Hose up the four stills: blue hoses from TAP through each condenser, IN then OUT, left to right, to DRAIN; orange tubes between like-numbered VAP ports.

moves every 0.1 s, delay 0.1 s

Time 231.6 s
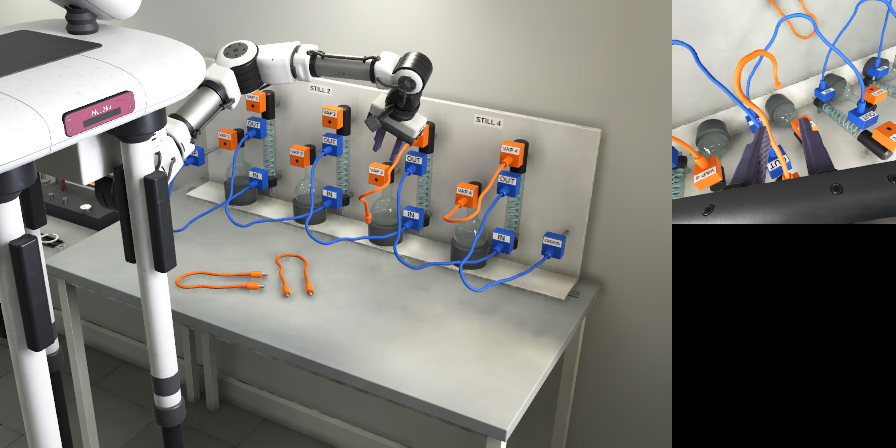C526 R526664677483590540415466541032e453618681

R458514463486488494500e466509521
R462514470486488493500e464512521
R468515480486488493500e463516521
R476516495486488492500
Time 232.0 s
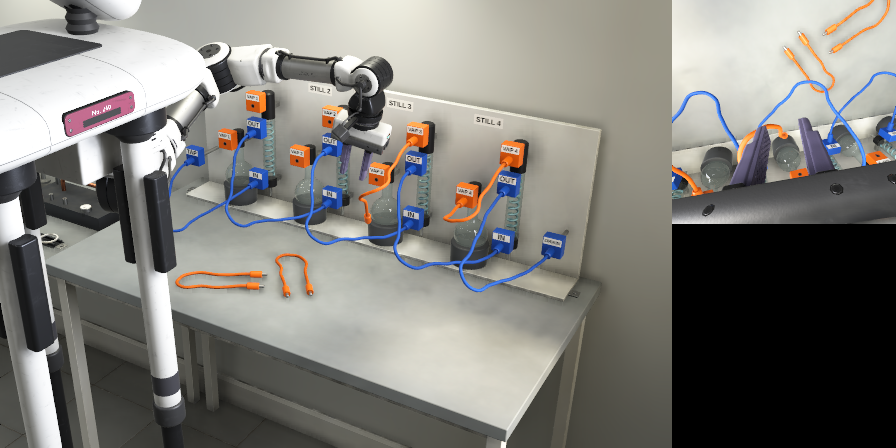C526 R510670662488597519406482531032e439621690

R484516510486488491500
R493516525487488491500
R501516538488488491500
R507515546490489490500e472526509
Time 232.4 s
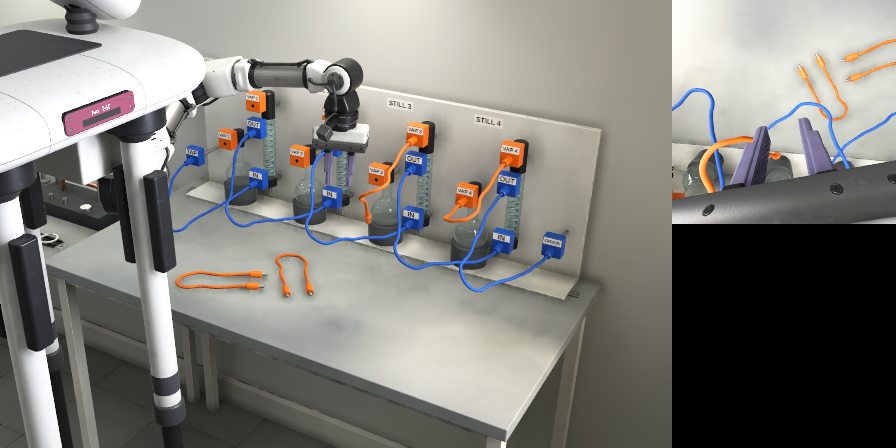C526 R504677669499600498401500515032e422632698

R510515550491489490500e475526507
R512515550491489490500e481526505
R513517549492489489500e485528504
R514523542492489488500e487530502
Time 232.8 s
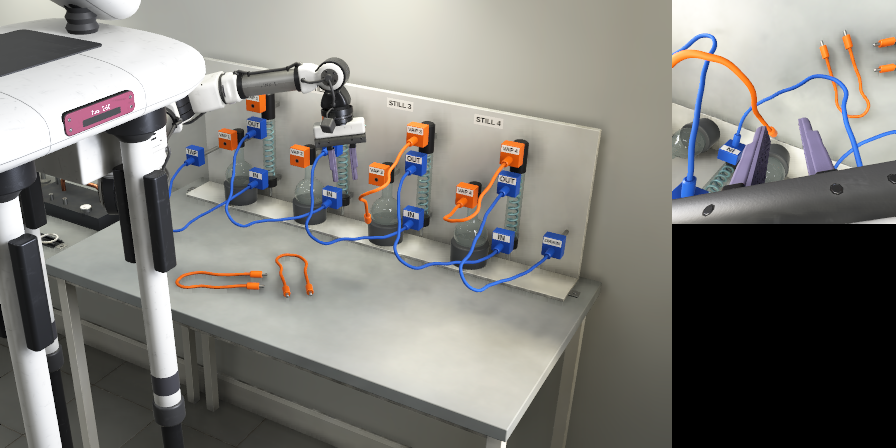C526 R509683690516598485401516497032e412643701

R516531529492489488500
R516534516494490489500
R514530504496492491500
R509522497497495494500
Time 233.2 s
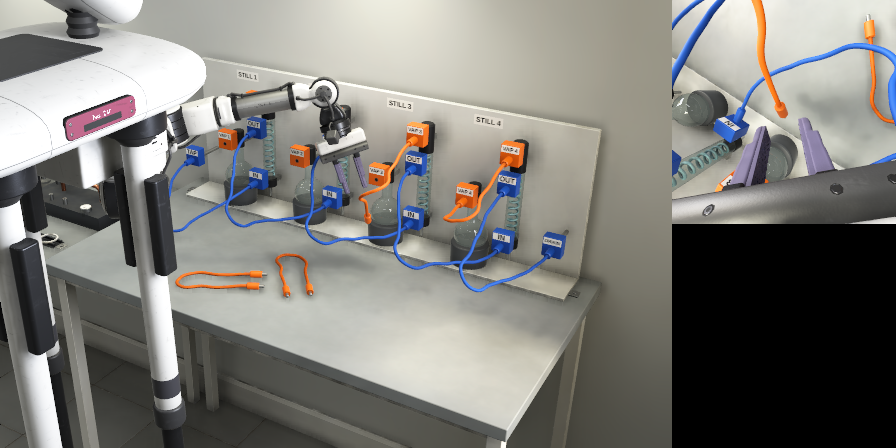C526 R515696702535591479407531480032e407658701

R504510497
hold
hold
R504508498501499501500
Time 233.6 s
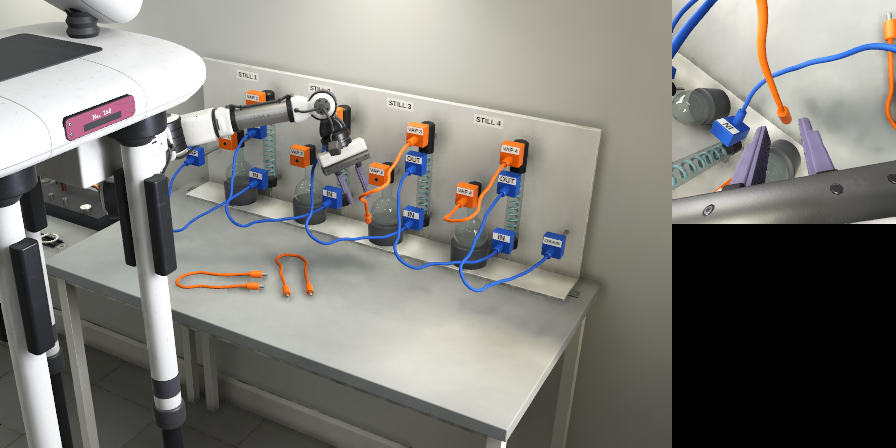C526 R517700701539590479409534476032e406663701

R507517496502498502500
R509521495502498502500
R509521495
R507517496
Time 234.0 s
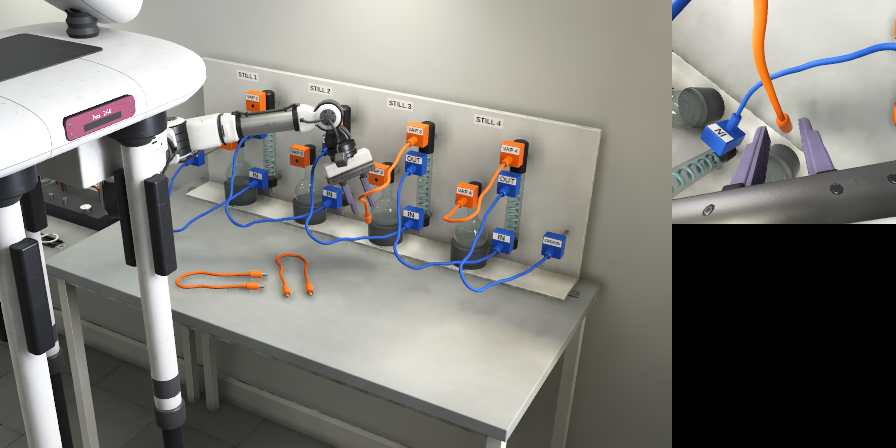C526 R520707699537591482409532475032e409665701

R504512497
R502506499
hold
hold
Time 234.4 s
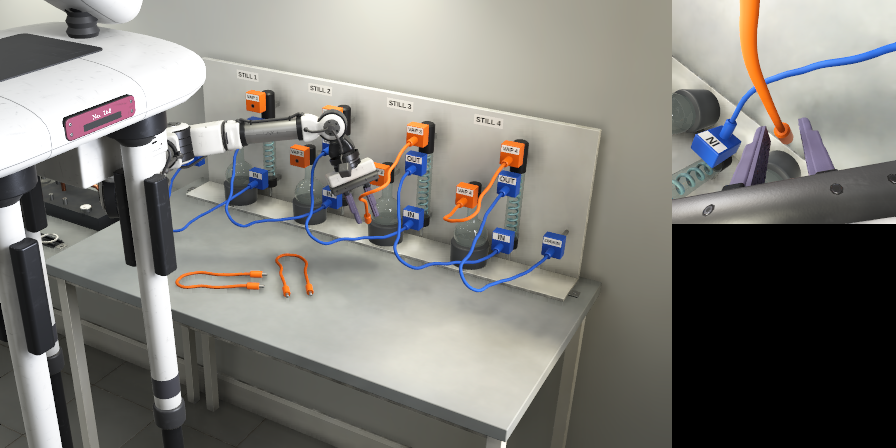C526 R521712698537591482409532475032e410668701

R500500500500500501468
hold
hold
hold
hold
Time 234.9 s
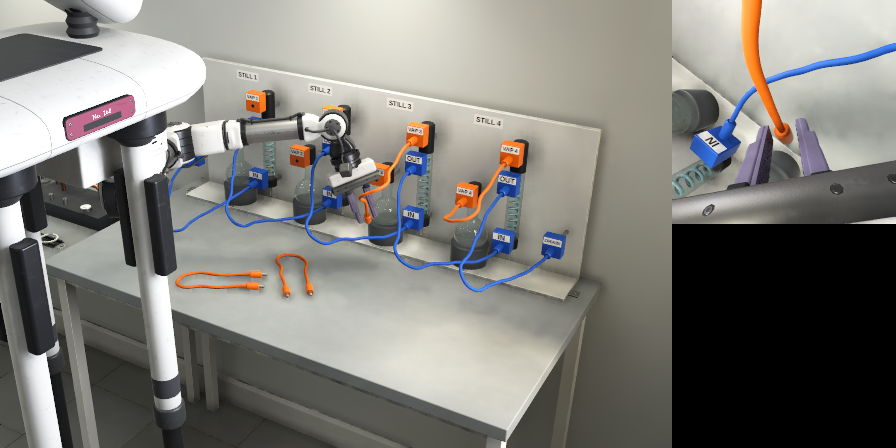C526 R521712698536591482408531475019e411668701

hold
hold
hold
R499496499504502502500e501490501
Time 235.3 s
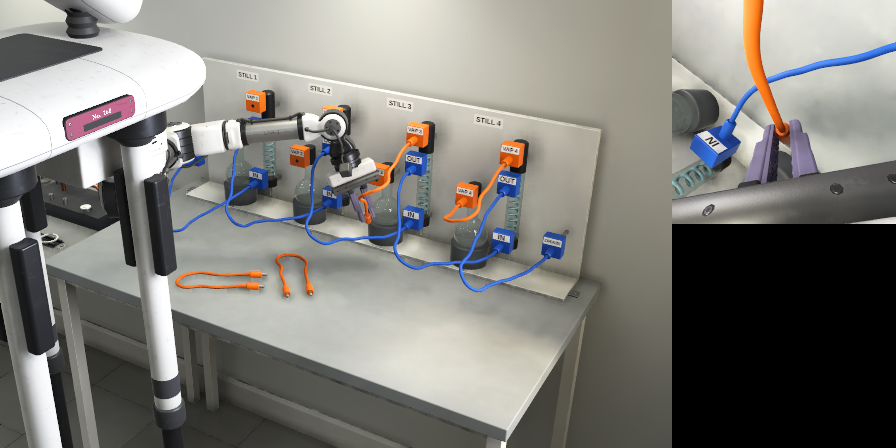C526 R521712698536591482408531475014e411668701

R498491499508505504500e506480502
R497487499512508506500
R495486500514510507500
R496485500515511506500
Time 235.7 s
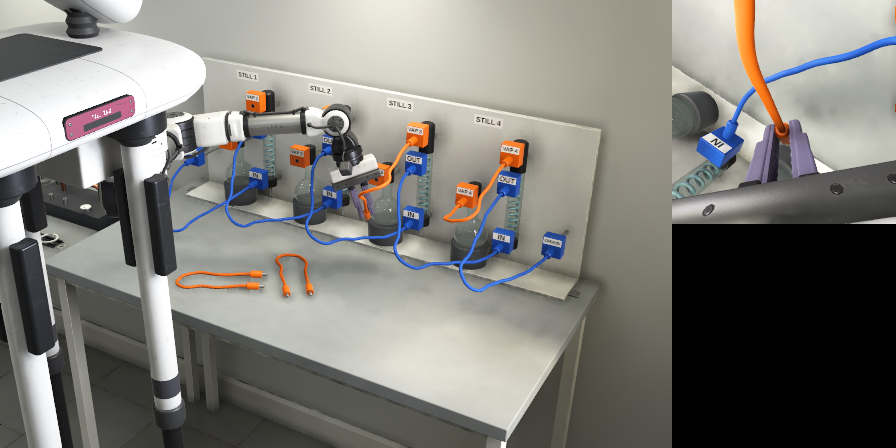C526 R520709698530595489405528484013e413661701

R496486500516511505500
R497487501516510505500
R498488502516510504500
R499489503516510503500
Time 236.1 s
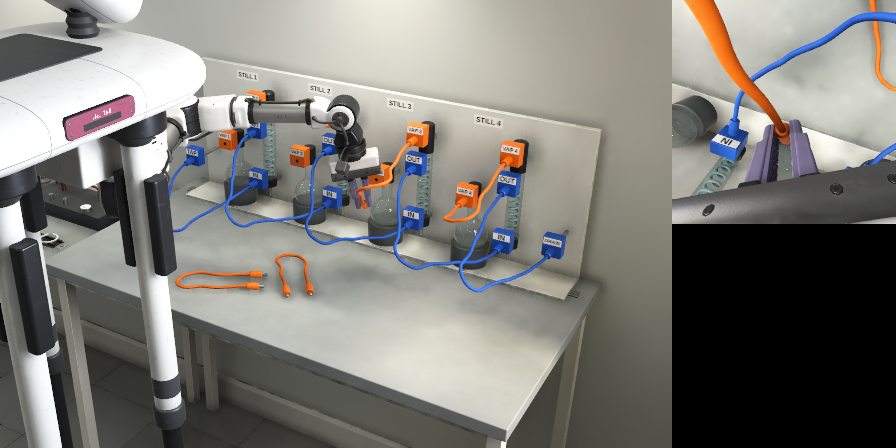C526 R519703698522597508402521506014e417651701

R500490504516510503500e505478497
R501492505516510502500
R502493506516510501500
R503494508516510500500
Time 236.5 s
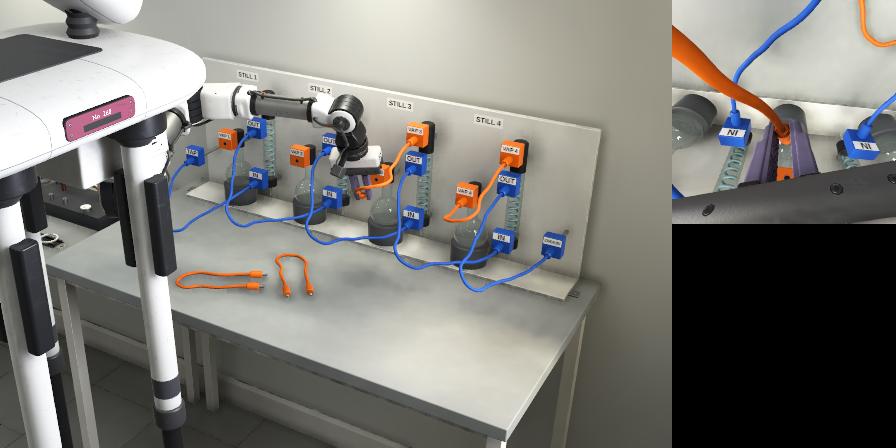C526 R519698700520594528404513525014e418642700

R504495509517511499500
R505497510517511498500
R506498510516510497500e497492499
R505500510513508497500
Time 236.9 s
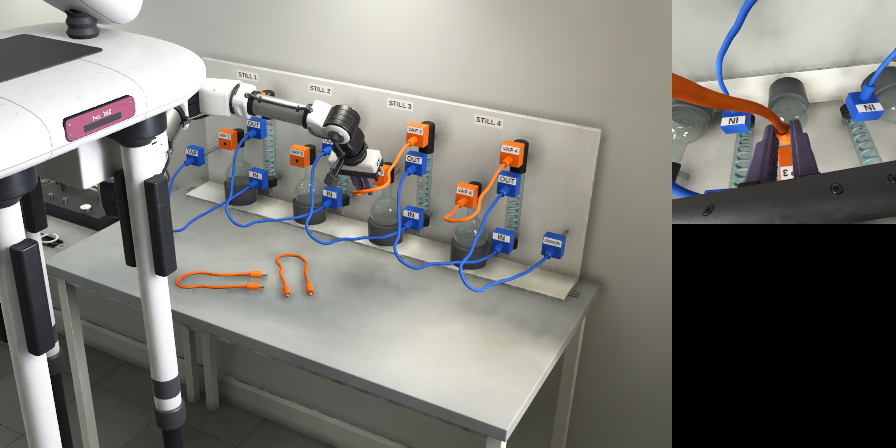C526 R520696703527584547410505542014e418638699

R504500508510507498500
R503501504506504499500
hold
R500500500
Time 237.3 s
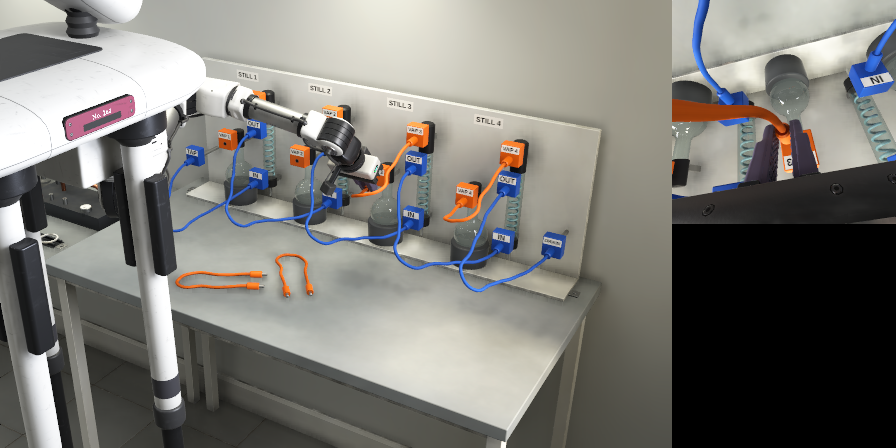C526 R522696707534575556414501551014e417637699

hold
hold
hold
R500500506
R500500511
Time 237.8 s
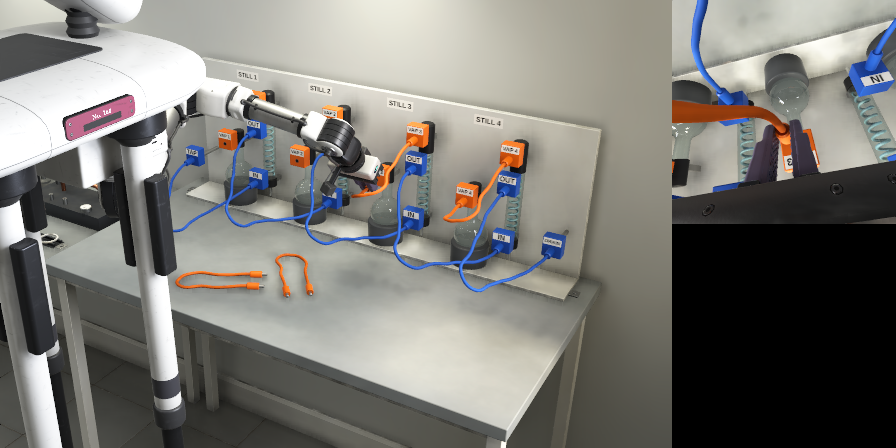C526 R522696707534575557414500551014e417637699

R500500511
R501500508
R502500506
R502500504
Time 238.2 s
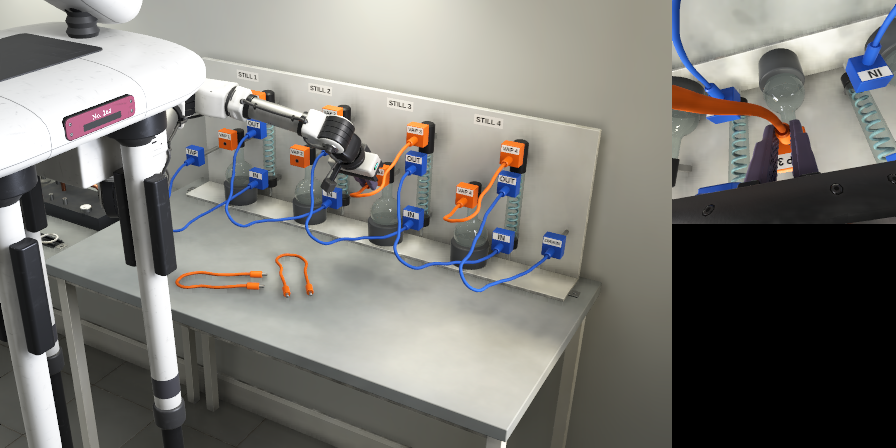C526 R522696711534575556414501551014e416638699

R502500504
R503500505
R504500506e500498500
R504500507e500498500
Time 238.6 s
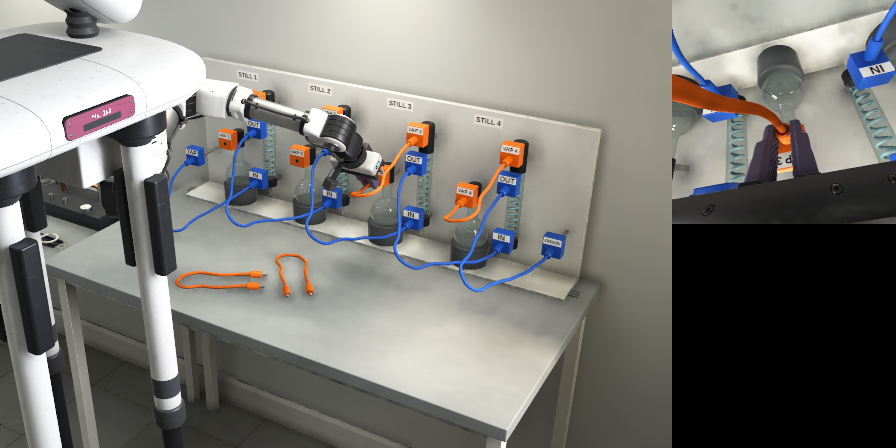C526 R523696713534575556414501551014e416638700

Re500499500
R503500505501500499500
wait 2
R504500507
R505500509
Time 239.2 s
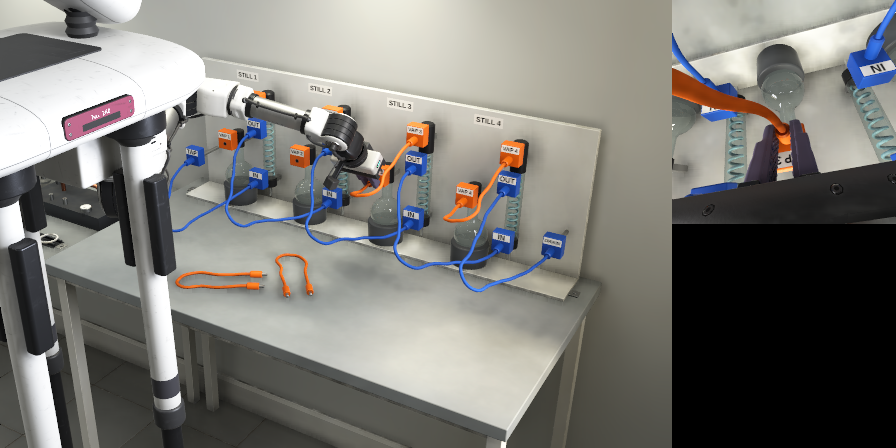C526 R524696713534576556414501551014e417638699

R507501513503501502500
R509501516505501504500
R509501515501500497500
R508501513496500489500e487509503
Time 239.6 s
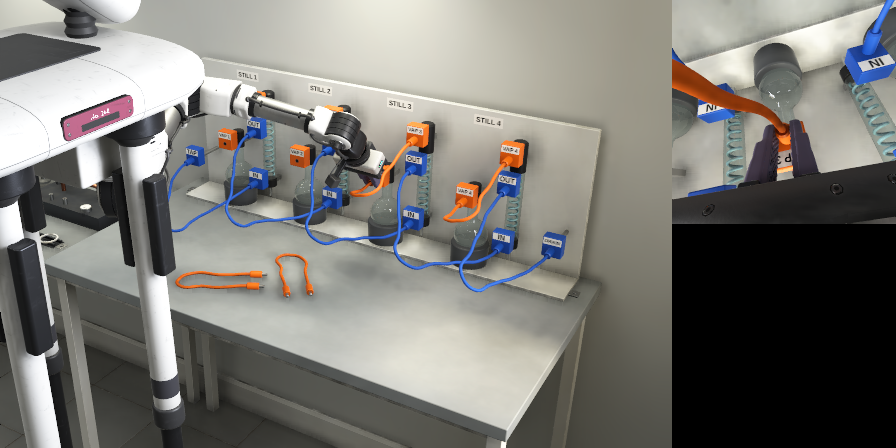C526 R524696715531576557415496552014e419637699

R508501513499500492500e491505502
R507500513503500500500
R507500513504500502500
hold
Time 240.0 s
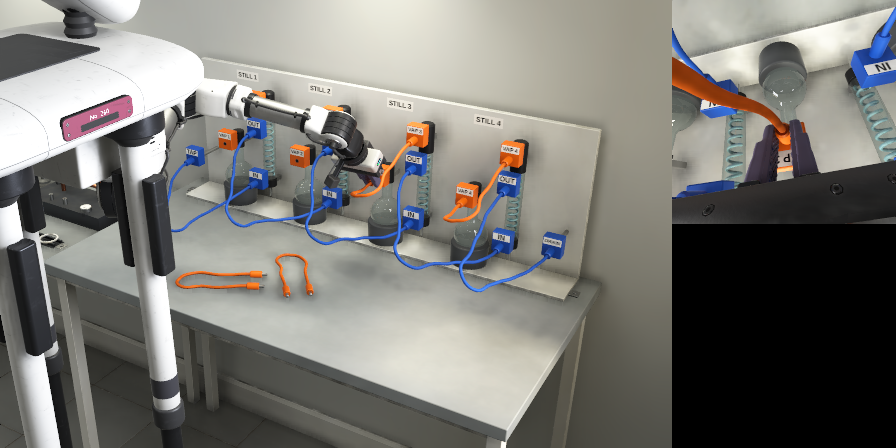C526 R524696715535576554414502551014e417638699

hold
R503500506
R500500500
R499500499
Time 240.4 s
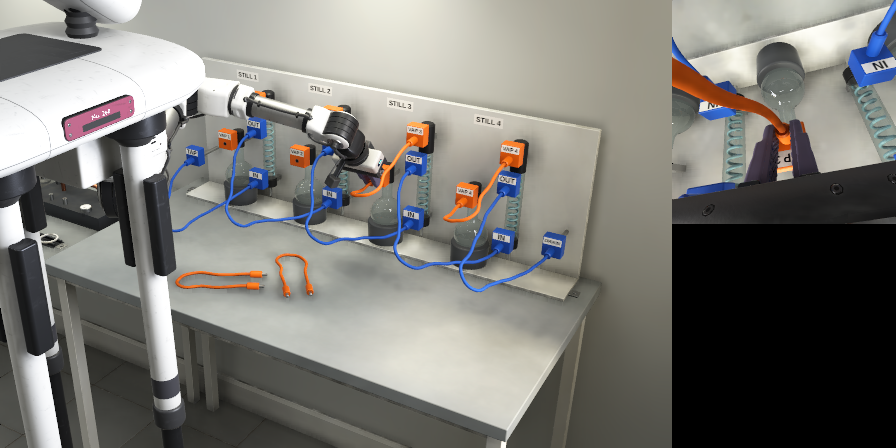C526 R524696715534576555414501551014e417638699

hold
hold
R499500499501500500518
hold
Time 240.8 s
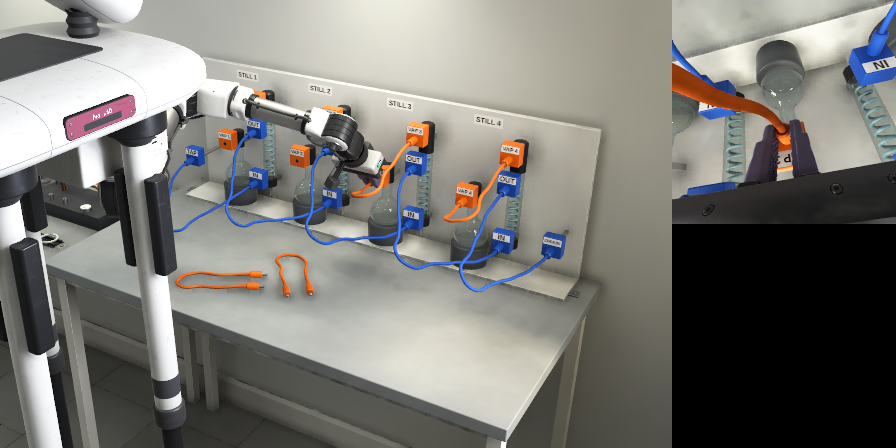C526 R524696715535575556414501552014e417638700

R499500499
hold
hold
hold
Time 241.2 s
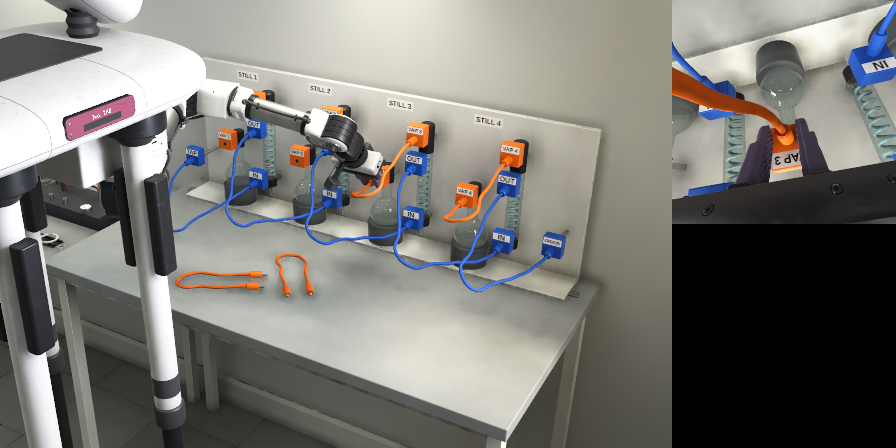C526 R524696714535574557414501552032e417638699

hold
hold
R498495496
R493487488
R490475483499503500500e488483497
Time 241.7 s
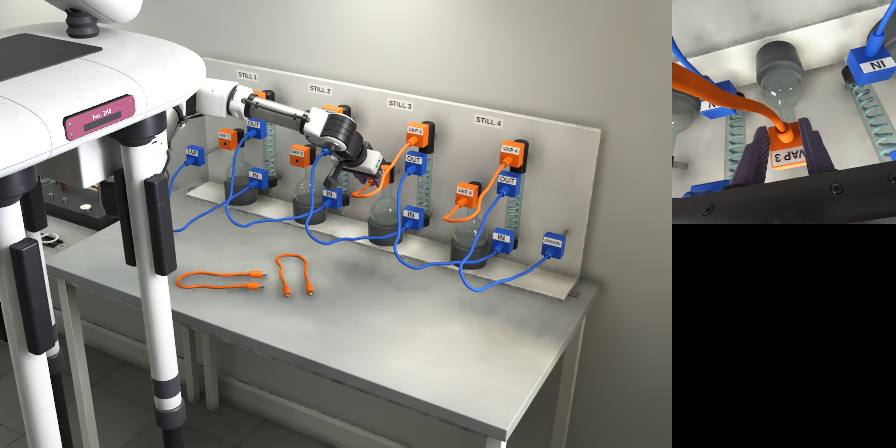C526 R523695713535574557414501552032e416638699

R490464483499508501500e481478496
R491457487499513501500e475478495
R494457492498517502500e473482495
R494461494498519502500e472489496
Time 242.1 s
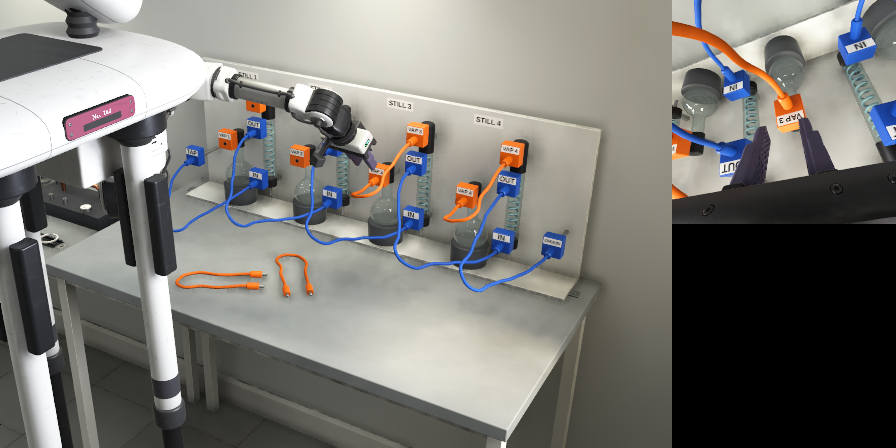C526 R519679706542575550423501563032e409630698

R491466492498520501500e472494496
R486472487498520502500
R482477483499519502500
R478483480499519502500
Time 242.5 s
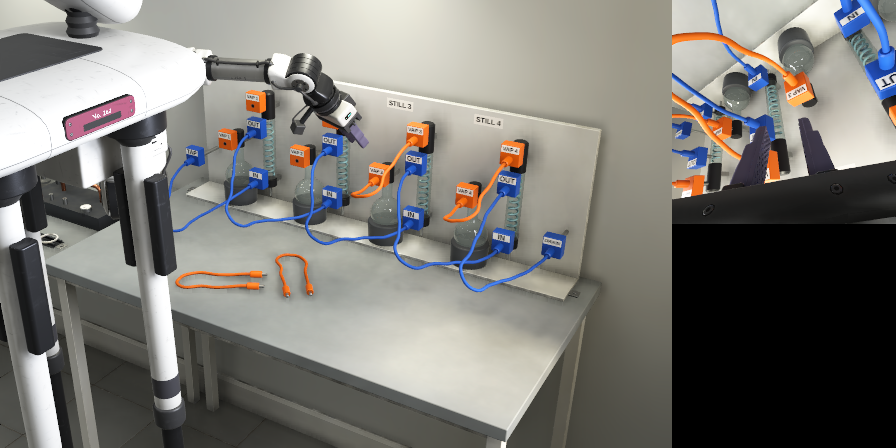C526 R514665702553578534445501583032e397626696

R474489476499519502500
R470494473499519502500e468514496
R467498470499519502500e467517495
R465501468499520503500e468518494
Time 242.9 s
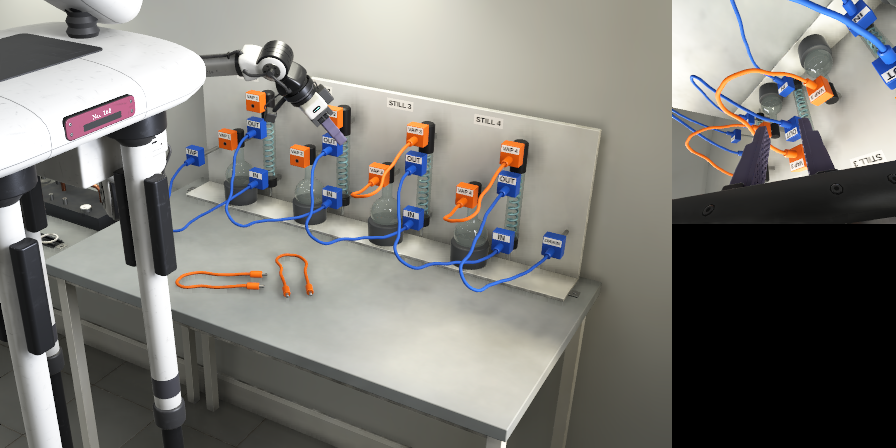C526 R503660691558579518470500595032e383630694

R465502468499520503500e472520494
R466503469499519503500e475521494
R468506471499519503500e478524495
R472511475500520503500e483525496
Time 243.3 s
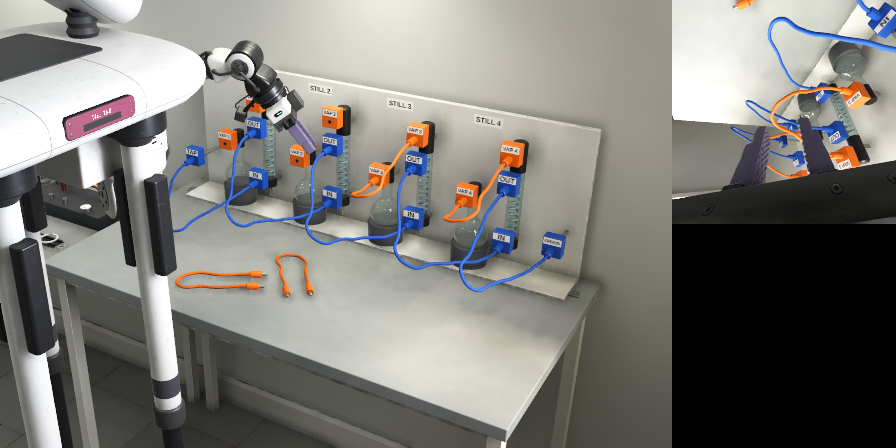C526 R488661677558581500499500600032e370639691

R476516478500520503500e488525497
R480522481500519503500
R484526485500519503500
R487532489500519503500
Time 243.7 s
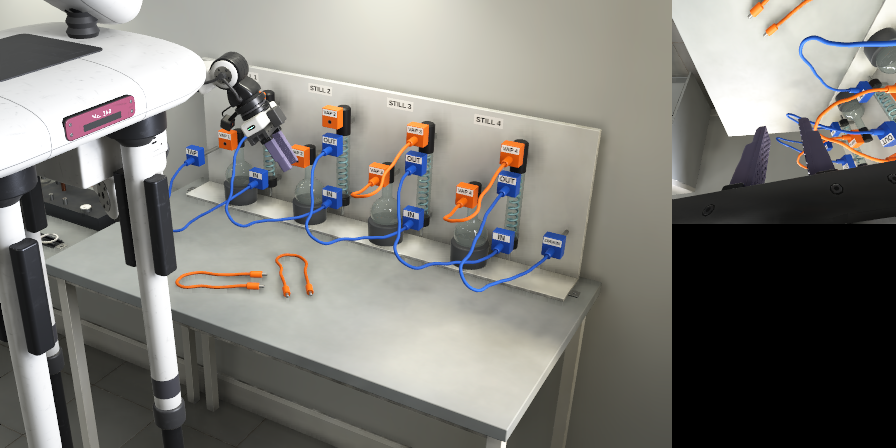C526 R478668668553583485528500596032e364650690

R492537493501519502500e502530500
R496541496501519502500e502527500
R498545498501520503500e505527501
R499547499501520502500e508527500
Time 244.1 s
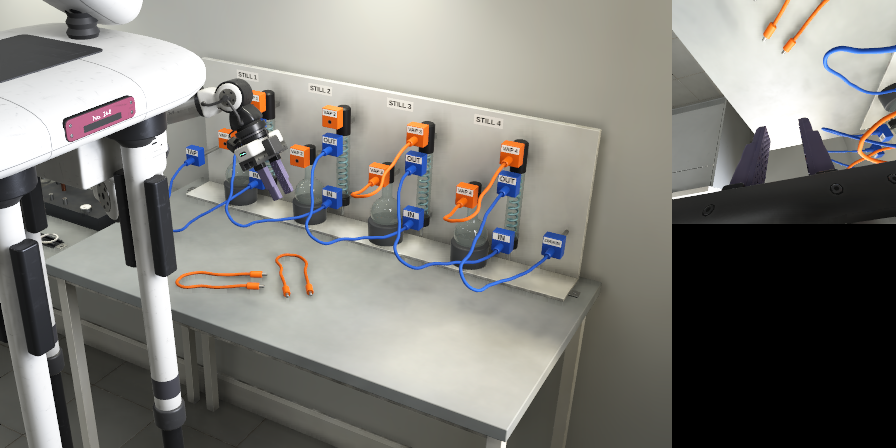C526 R475685665544585471554500584032e364663690

R500548500502519502500
R499547501502519502500
R499546500502519502500
R500547500503519502500e511516502
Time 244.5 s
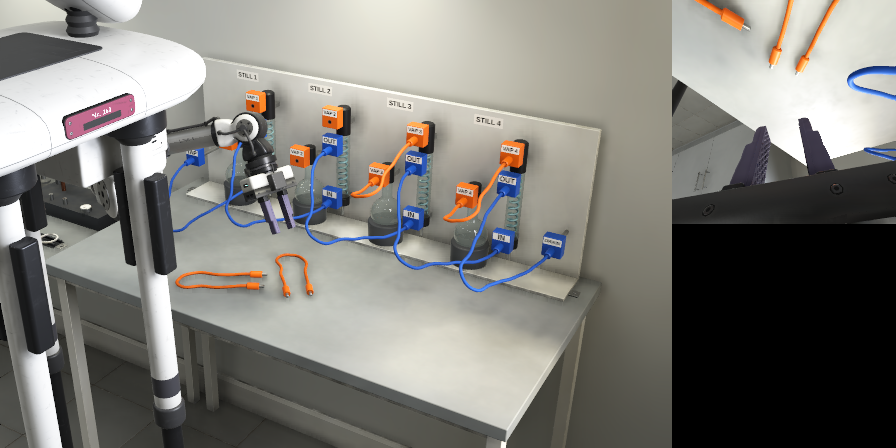C526 R475706665532587462576500565032e368675690

R500547500503519501500e512514502
R500543501502517501500e512514501
R500536501502514501500e511511501
R499524500502510501500e507506501
